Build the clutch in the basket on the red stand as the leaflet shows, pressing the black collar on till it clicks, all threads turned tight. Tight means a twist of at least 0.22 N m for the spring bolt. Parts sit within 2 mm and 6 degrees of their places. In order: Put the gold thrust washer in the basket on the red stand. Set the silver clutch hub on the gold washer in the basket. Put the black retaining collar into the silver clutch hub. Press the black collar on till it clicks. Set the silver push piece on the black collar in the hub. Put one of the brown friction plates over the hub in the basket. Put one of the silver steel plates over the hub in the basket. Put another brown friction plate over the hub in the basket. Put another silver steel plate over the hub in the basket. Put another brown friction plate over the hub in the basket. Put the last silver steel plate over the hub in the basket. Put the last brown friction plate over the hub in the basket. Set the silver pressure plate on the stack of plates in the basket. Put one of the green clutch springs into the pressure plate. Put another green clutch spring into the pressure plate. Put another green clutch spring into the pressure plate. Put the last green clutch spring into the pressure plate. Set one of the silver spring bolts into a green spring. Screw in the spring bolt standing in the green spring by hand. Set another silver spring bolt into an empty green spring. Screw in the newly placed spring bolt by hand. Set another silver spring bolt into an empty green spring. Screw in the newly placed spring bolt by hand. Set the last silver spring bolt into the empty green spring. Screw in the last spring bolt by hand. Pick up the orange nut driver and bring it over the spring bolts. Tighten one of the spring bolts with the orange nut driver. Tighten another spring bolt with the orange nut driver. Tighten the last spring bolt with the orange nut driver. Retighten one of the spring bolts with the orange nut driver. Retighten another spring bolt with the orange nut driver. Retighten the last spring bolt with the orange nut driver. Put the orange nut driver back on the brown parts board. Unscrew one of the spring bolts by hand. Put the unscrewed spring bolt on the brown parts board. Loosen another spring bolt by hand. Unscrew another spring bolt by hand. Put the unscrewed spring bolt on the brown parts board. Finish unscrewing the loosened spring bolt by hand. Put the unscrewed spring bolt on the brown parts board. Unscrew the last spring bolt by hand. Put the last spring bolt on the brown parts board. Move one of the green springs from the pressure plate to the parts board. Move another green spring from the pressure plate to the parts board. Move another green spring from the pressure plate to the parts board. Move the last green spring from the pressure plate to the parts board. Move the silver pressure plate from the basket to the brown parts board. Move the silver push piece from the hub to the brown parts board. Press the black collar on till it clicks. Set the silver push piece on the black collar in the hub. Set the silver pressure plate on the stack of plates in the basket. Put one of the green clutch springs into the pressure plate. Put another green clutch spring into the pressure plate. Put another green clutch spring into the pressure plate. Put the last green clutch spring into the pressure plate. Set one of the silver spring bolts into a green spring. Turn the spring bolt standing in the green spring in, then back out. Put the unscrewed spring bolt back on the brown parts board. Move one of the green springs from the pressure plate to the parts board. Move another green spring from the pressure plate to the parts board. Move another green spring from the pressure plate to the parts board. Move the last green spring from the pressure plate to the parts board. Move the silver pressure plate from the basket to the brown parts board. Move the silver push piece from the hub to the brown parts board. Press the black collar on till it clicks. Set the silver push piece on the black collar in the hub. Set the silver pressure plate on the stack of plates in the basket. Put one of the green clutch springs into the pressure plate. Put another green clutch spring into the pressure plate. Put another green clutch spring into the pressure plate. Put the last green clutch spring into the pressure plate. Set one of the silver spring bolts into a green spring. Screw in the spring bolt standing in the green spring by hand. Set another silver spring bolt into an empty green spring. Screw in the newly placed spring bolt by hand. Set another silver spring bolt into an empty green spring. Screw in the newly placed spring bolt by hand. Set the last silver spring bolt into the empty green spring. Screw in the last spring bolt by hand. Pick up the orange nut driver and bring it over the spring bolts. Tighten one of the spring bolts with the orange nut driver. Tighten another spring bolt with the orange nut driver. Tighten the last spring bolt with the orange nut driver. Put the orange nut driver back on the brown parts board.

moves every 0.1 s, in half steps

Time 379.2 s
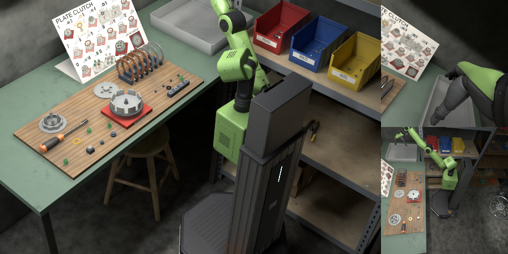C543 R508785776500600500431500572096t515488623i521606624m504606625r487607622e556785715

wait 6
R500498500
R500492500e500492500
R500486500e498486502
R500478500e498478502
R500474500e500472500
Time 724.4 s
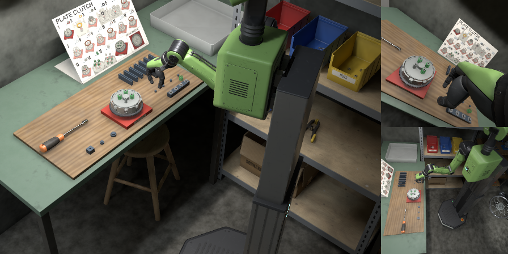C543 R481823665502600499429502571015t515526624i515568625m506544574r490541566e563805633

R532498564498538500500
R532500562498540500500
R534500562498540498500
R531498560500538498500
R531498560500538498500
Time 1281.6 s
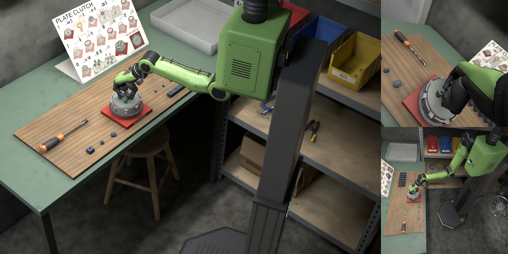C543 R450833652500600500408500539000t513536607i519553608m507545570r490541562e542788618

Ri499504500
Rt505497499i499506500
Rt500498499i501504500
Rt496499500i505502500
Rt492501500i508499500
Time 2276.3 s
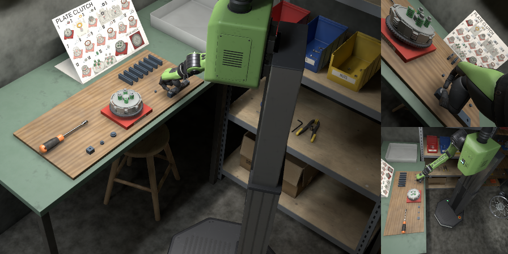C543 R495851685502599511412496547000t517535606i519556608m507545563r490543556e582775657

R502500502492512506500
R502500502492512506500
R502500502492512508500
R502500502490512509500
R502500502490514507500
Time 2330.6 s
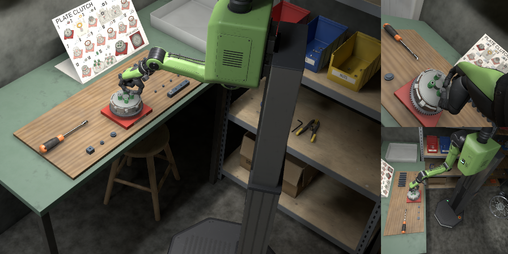C543 R457833659500600500410500544005t519532606i519560608m507544570r490542561e551789637

Rt502503499i498495499
Rt500507498i501491498
Rt499507498i502491498
hold
Rt498506498i501493497
Rt498507497
Rt497507497i501493496
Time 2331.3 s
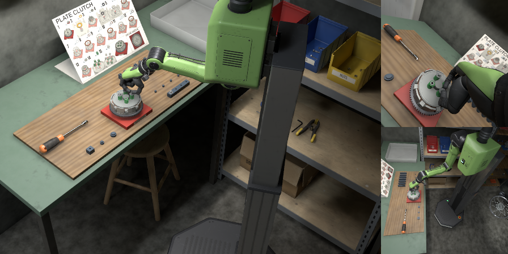C543 R457833659500600500410500544000t518535607i519556609m507544570r490542561e551789637

Ri502493496
Rt497508496i503493496
Ri502492496
Rt498509497
Rt497502499i501498499
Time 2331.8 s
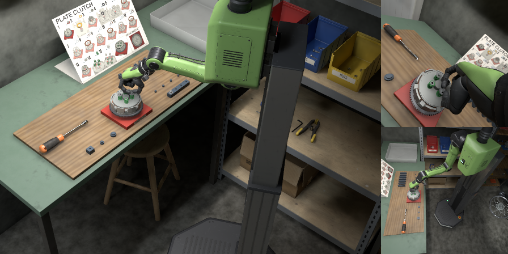C543 R457833659500600500410500544000t513536607i525554609m507544570r490542561e551789637

Rt496500500i502501500
Rt496498500i503503500
Rt498497500
Rt503497500i498504500
Rt508497500i493504500
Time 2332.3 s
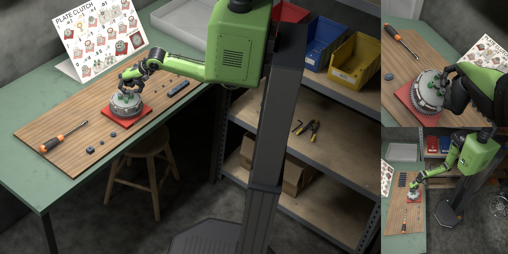C543 R457833659500600500410500544001t509535607i527557609m507544570r490542561e551789637

Rt511497500i491503500
Rt508499499i494501499
Rt504502499i498497499
Rt500506498i500493498
Rt500508498i501491498
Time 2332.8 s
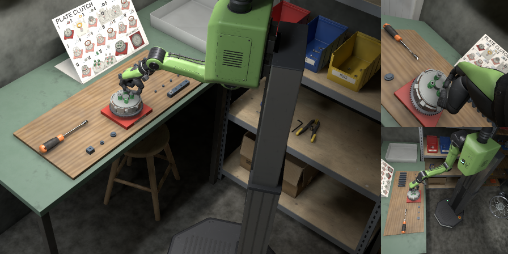C543 R457833659500600500410500544001t520535605i519557608m507544570r490542561e551789637

Rt499506499
Rt498506498
Ri501493497
Rt497506497i502493497
Rt497507497
Ri503493497
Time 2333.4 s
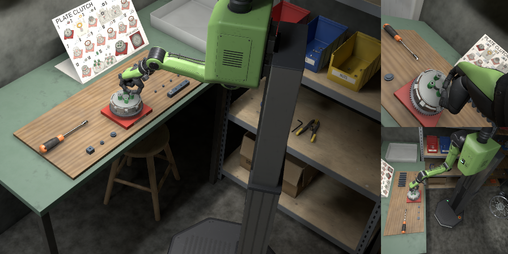C543 R457833659500600500410500544000t516535607i521555609m507544570r490542561e551789637

Rt498508497
Rt498508497i501492496
hold
Rt496501499i502499499
Rt495499499i502503500
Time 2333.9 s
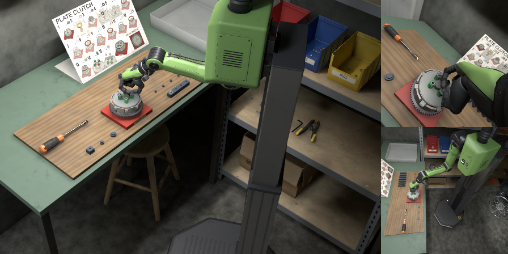C543 R457833658500600500410500544000t512537607i526553608m507544570r490542561e551789637

Rt496498499i502504500
Rt500497500i500505500
Rt506497500i495504500
Rt510497500i491504500
Rt509498500i492502500
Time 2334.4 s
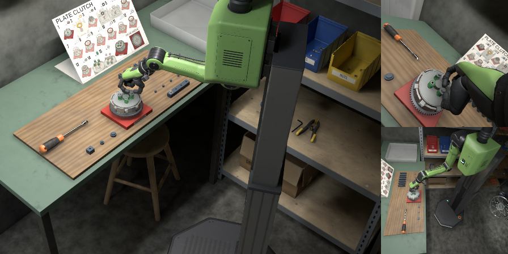C543 R457833659500600500410500544003t515533606i522559608m507544570r490542561e551789637

Rt506500500i496498500
Rt502504499i500494499
Rt500507498i501491498
Rt498507498i501492497
hold
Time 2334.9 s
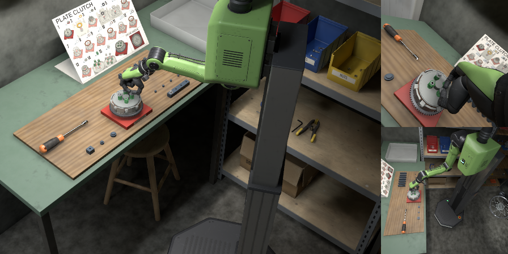C543 R457833659500600500410500544000t519535606i518556608m507544570r490542561e551789637

Rt498506498
Rt498506497i502493497
Rt498507497i503493497
Rt497507497
Rt497508497i502492497
Rt498508497
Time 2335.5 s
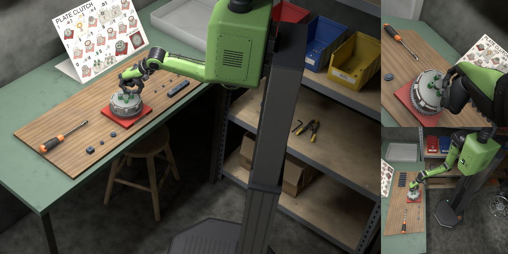C543 R457833659500600500410500544000t514536607i523555609m507544570r490542561e551789637

hold
Rt498501500i502499500
Rt496499500i503501500
Rt495498499i503503499
Rt498497499
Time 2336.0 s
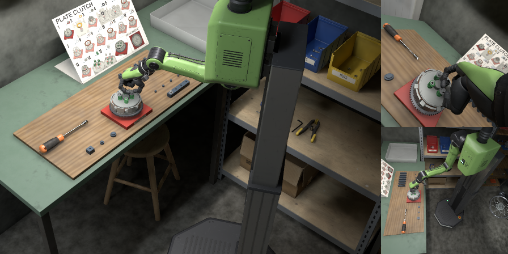C543 R457833659500600500410500544000t509536607i527555609m507544570r490542561e551789637

Rt504497500i497505500
Rt509497500i493504500
Rt510498500i491503500
Rt507500500i494500500
Rt503503499i498496499
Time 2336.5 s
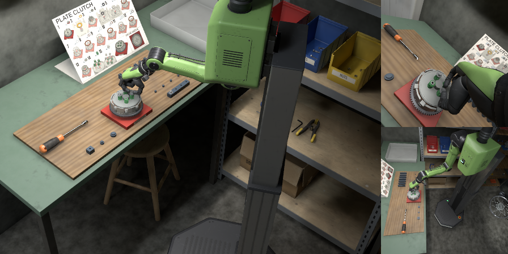C543 R457833659500600500410500544004t519532606i519560608m507544570r490542561e551789637

Rt501506498i501492498
Rt500507498i501491498
Rt499506499i501493498
Rt498506498
hold
Rt497507497i502493497
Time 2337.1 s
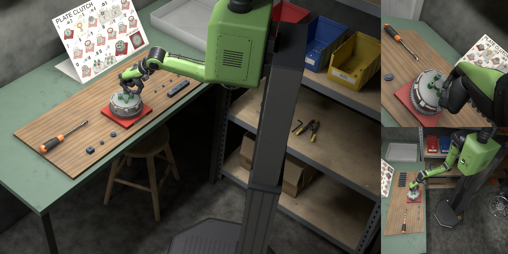C543 R457833659500600500410500544000t518535607i519556609m507544570r490542561e551789637

Ri503493497
Rt497508497
Rt498508497i502492497
Rt498508497
Rt499508497i499493496
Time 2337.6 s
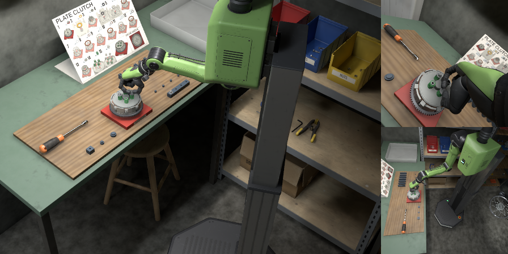C543 R457833658500600500410500544000t514536607i525553609m507544570r490542561e551789637

Rt496500499i502500499
Rt494498499i502503499
Rt496498499
Rt501497500i499505500
Rt507497500i494505500
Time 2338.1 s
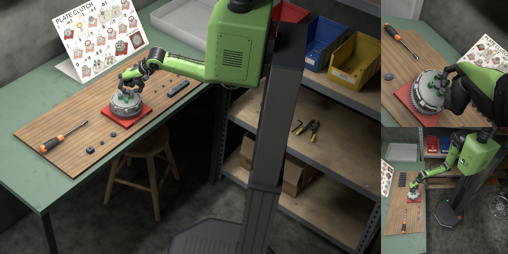C543 R457833659500600500410500544000t509535606i527556608m507544570r490542561e551789637

Rt511497500i491504500
Rt509499500i493501500
Rt505501500i497497500
Rt501505499i500493499
Rt500507498i501491498
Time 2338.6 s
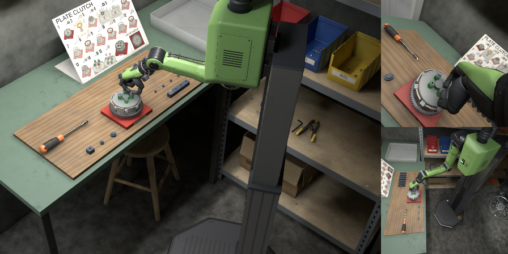C543 R457833659500600500410500544001t520534606i519557608m507544570r490542561e551789637

Rt498506498
Ri501493497
Ri502493497
R500502500t498507497
Rt497507497
Rt497508497i502493497
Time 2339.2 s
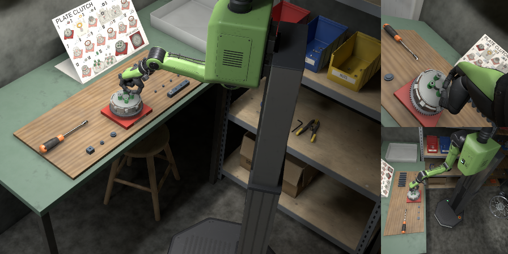C543 R457833659500600500410500544000t517535607i520556609m507544570r490542561e551789637

hold
Rt499508497i502493497
Rt499508497i500493497
Rt496501499i502498499
Rt495499500i503502500
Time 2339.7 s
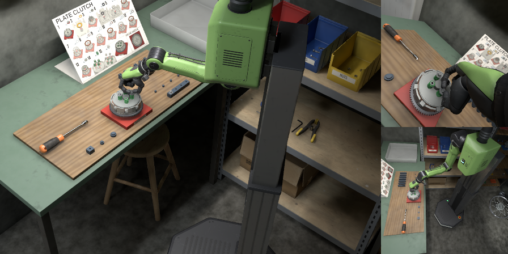C543 R457833659500600500410500544000t512537607i525553609m507544570r490542561e551789637

Ri503503500
Rt499497500i501504500
Rt505497500i496504500
Rt509497500i492504500
Rt510498500i492503500
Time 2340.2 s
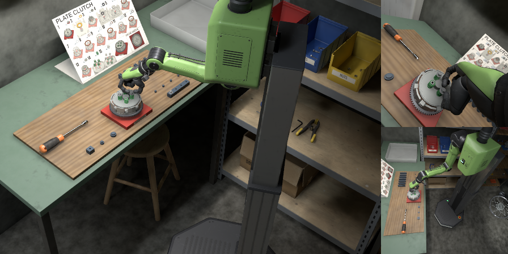C543 R457833659500600500410500544003t514533607i523559609m507544570r490542561e551789637

Rt506500499i495499499
Rt503503499i499495499
Rt501507498i501491498
Rt499507498i502491498
Ri501493498
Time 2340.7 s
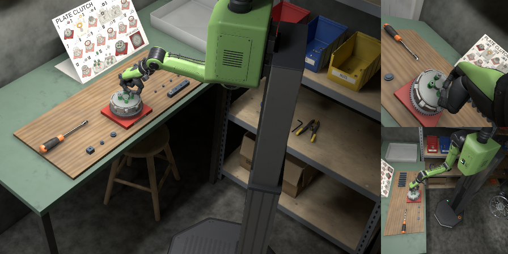C543 R457833659500600500410500544000t520534607i519556609m507544570r490542561e551789637

Rt498506498
Rt497507497i501494496
Ri502493496
Rt497507497
Rt497508497i502493497
Ri502492497
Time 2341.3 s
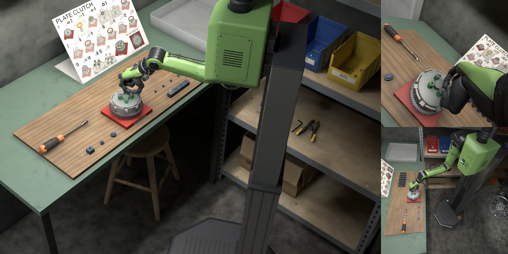C543 R457833659500600500410500544000t515535607i522555609m507544570r490542561e551789637

Rt499508497
Rt498502499i502498499
Rt497500499i502501499
Rt495498499i502503499
Rt498497500i502504500
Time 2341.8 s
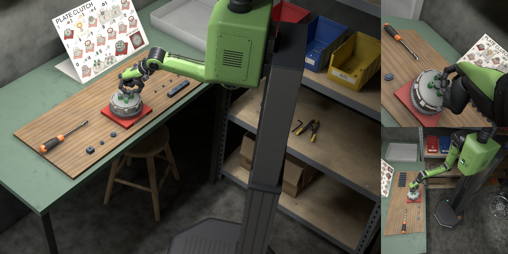C543 R457833659500600500410500544000t510537606i527554608m507544570r490542561e551789637

Rt502497500i498505500
Rt508497500i493504500
Rt510497500i491503500
Rt508499500i494500500
Rt504502499i498497499
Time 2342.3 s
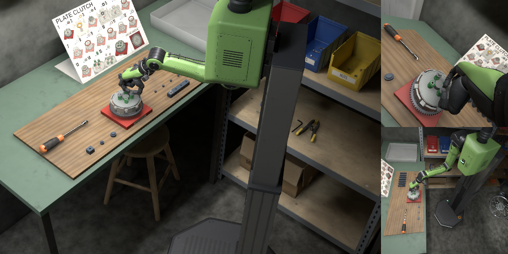C543 R457833659500600500410500544005t519532606i519560608m507544570r490542561e551789637

Rt501506499i500493499
Rt500508498i501491498
Rt499506498
Rt498506498
Ri502493497
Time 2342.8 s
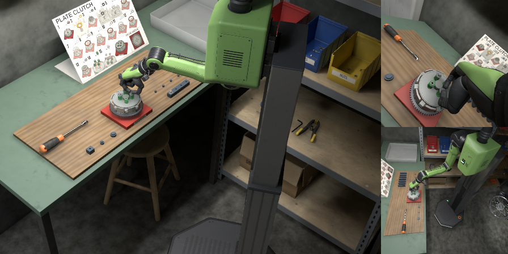C543 R457833659500600500410500544000t519535607i519556609m507544570r490542561e551789637

Rt497507497
Rt497507497i502493497
Rt497508497i502493497
Ri502492497
Rt498508497
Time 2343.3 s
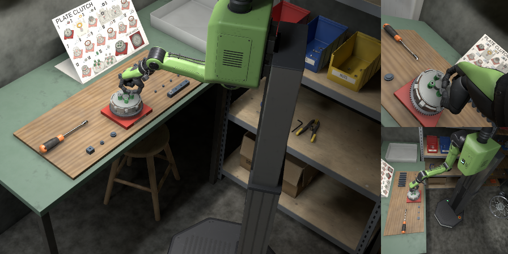C543 R457833659500600500410500544000t514536607i524554609m507544570r490542561e551789637

Rt499508497
Rt497501499i502500499
Rt495499499i503503499
hold
Rt500497500i500504500
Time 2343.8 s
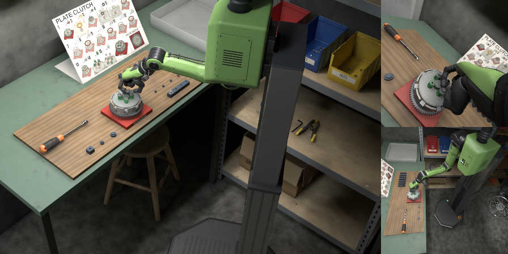C543 R457833659500600500410500544000t509536606i528556608m507544570r490542561e551789637

Rt506497500i495504500
Rt510497500i492504500
Rt509498500i492502500
Rt506500499i496498499
Rt502504499i499494499
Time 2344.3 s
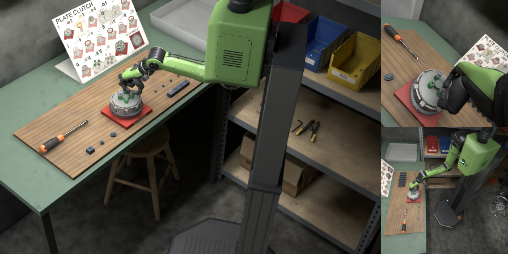C543 R457833659500600500410500544003t520533606i518559608m507544570r490542561e551789637

Rt500507498i501491498
Rt498507498i501492498
Rt498506498
hold
Rt498507497i502493497
Rt497507497i503493497
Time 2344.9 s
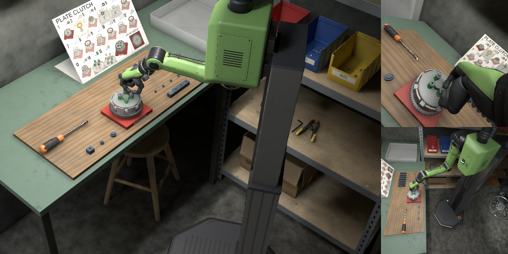C543 R457833659500600500410500544000t518535607i519556609m507544570r490542561e551789637

hold
Rt497508497i502492497
Rt498508497
Rt499508497
Rt497502499i501499499
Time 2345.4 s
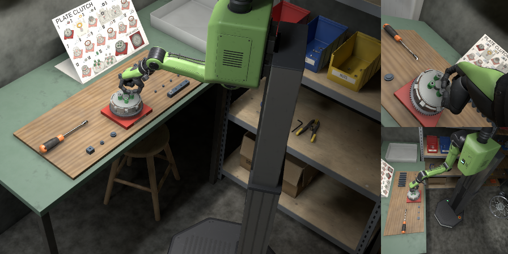C543 R457833659500600500410500544000t513536607i525553609m507544570r490542561e551789637

Rt496499499i503501499
Rt496498500i503503500
Rt499497500i502504500
Rt504497500i497505500
Rt509497500i493504500
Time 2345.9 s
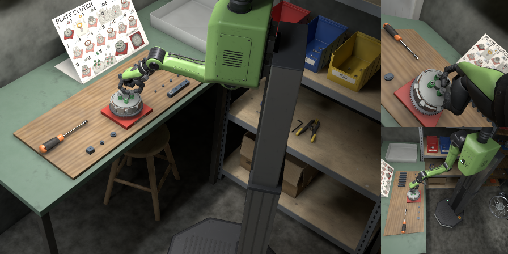C543 R457833659500600500410500544002t510534606i527557608m507544570r490542561e551789637

Rt510498500i491503500
Rt507500500i494500500
Rt503503499i498496499
Rt501506498i501492498
Rt500507498i501491498
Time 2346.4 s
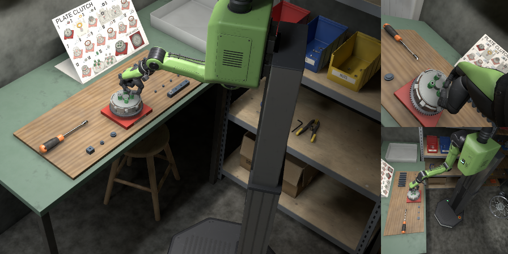C543 R457833659500600500410500544001t520535606i519556608m507544570r490542561e551789637

Rt498506498i501493498
hold
Rt498507497
Rt497507497i502493497
Rt497507497i503493497
Rt497508497
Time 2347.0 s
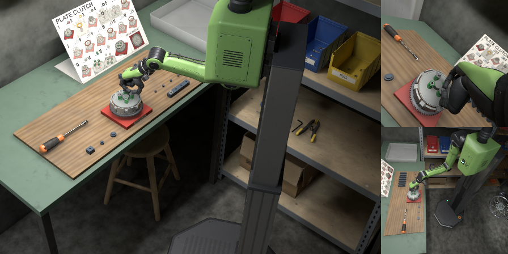C543 R457833659500600500410500544000t516535607i520556609m507544570r490542561e551789637

Rt498508497i502492497
hold
Rt499508497
Rt499505498i499496497
Rt496501499i501500499
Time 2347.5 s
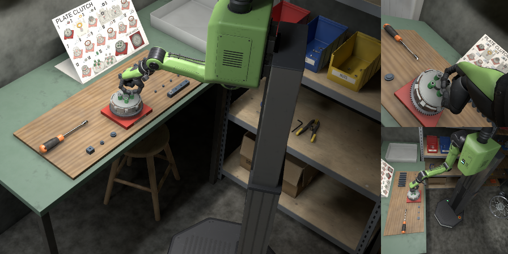C543 R457833659500600500410500544000t512537607i525553609m507544570r490542561e551789637

Rt495498499i503503499
Rt497498499
Rt502497500i500505500
Rt506497500i495504500
Rt508497500i492504500
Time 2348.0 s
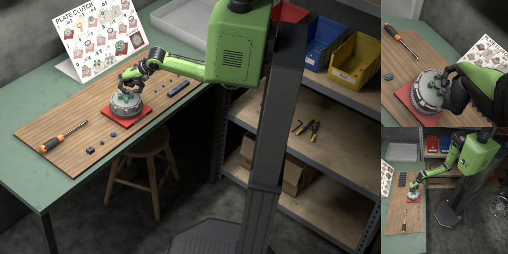C543 R457833659500600500410500544002t511534606i526558608m507544570r490542561e551789637

Rt499500500i501500500
Rt499500500i501501500m500500502r500499502
Rt502499500i496502500m500499504r500498504
Rt505498500i494503500
Rt504500500i496500499r500499503
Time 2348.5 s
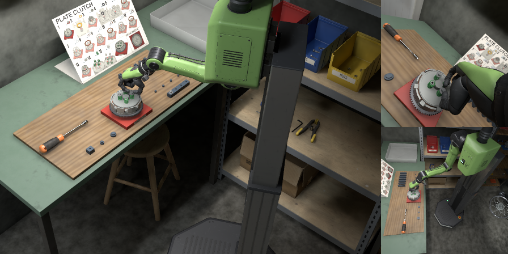C543 R457833659500600500410500544005t516532606i520562608m507543574r490541565e551789637

R500498498i499499500
Ri499499500
R500498500
R500498500
hold
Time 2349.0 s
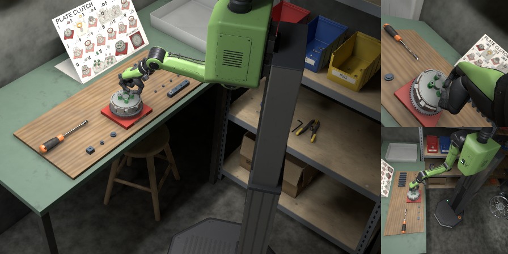C543 R457833659500600500410500544004t518533606i518561608m507543574r490540566e551789637

hold
Rt500504500i501495500
hold
Ri501495500
Rt500498500i500495500
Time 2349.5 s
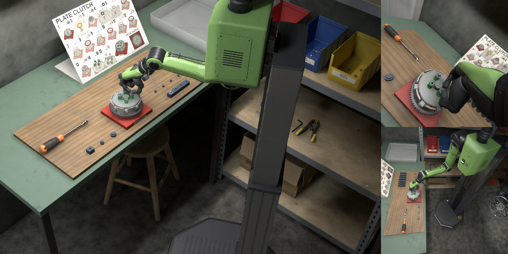C543 R457832659500600500410500544000t518535607i519557609m507543574r490540566e551789637

Rt500499499i500498499
Rt500502498i500497497m500500498r500500498
Rt501504498i501497497m500500497r500500497
Rt501505498i501495497m500500497
Rm500500497r500500497
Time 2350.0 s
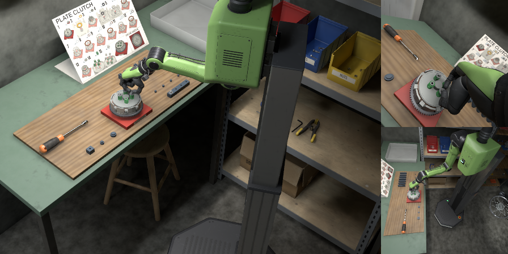C543 R457832659500600500410500544000t518537605i519554607m507543571r490540563e551789637

Rm500500497r500500497
Rt500502500i500498500m500500497
Rm500500497r500501497
Rt499502502i500500502m499500506r500500505
Rt499503502
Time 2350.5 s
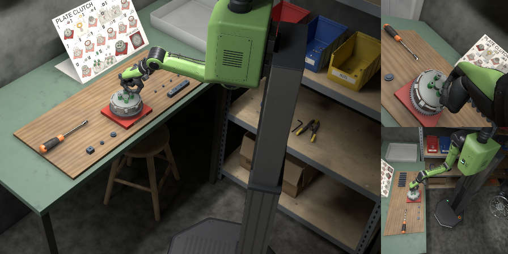C543 R457832659500600500410500544000t518539606i519551607m506543571r490540563e551789637

hold
Rt500500499
Rt500503498i500496498m500501499r500500499
Rt501504497i501495497m500500497r500500497
hold
Ri501496498m500500497r500500497
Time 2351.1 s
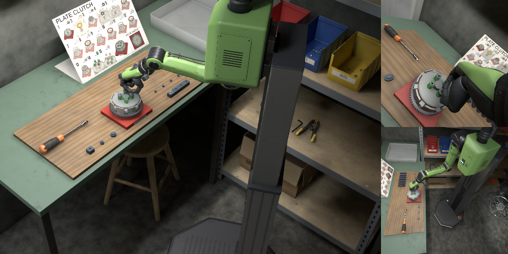C543 R456832659500600500410500544000t517540606i520551607m506543572r490540563e551789637

Rm500500497r500500497
Rm500500497
Rm500500497r500501497
Rm500500497r500501497
Rm501500497
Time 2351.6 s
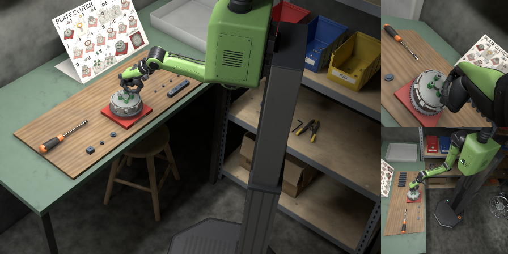C543 R457832659500600500410500544000t518540606i520551607m506543567r490541559e551789637

R500502500m501500497r500501498
Rm500500497r500501498
Rm500501498
Rr500501499
Rm500501499
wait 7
Rt501500499i500501499m500500503r500499503
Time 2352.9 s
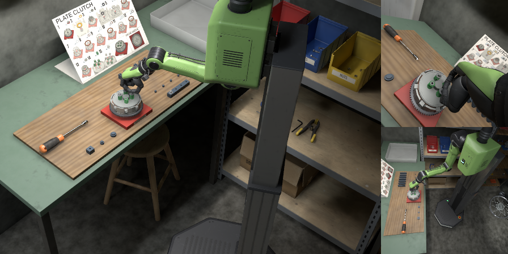C543 R457832659500600500410500544000t518540606i520551607m507545563r490543556e551789637

Rt500495501i499507501m500499506r501497506
Rt500491501i499511501m500499510r500499507
Ri498510502m500499508r500499506
Rt500492502i499507501m500500505r500499505
R500500500500500500500t500496501i499502500r500499503
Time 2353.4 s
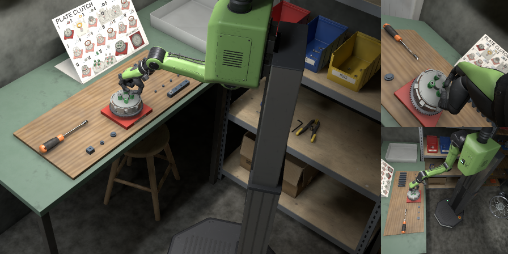C543 R457833659500600500410500544006t518531606i518562608m507543573r490540565e551789637

Rt500499500
Rt500501500
hold
Rt500501500
R500504500
hold
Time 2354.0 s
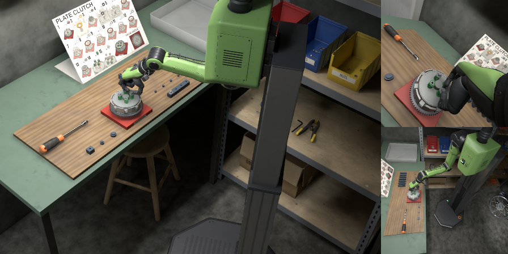C543 R457833659500600500410500544007t518531607i518563608m507543574r490540566e551789637

R500504498
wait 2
R500502500i500499500
Rt500505499i501495500
hold
Rt500504500i501495500
